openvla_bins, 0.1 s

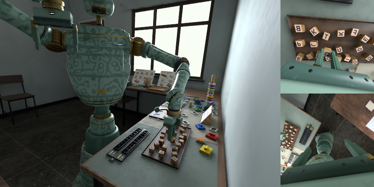R -303 -168 491, -4 97 25, -96 3 -27, 110. L 158 222 688, -3 97 25, 61 -18 78, 21. Base. Camera 437, 4 -97 -24

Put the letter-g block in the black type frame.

128 128 128 128 128 128 255 117 123 123 129 109 123 30 128 128 128
